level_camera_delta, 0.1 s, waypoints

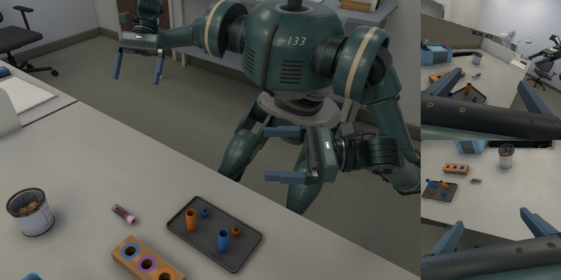R -210 404 807, -17 73 -66, -97 -1 24, 110. L 118 412 489, -99 7 12, 12 -12 99, 110. Base. Camera 1377, 0 61 79, 100 0 0

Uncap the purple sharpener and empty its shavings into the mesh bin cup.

R500500500 L500500500 B511470508
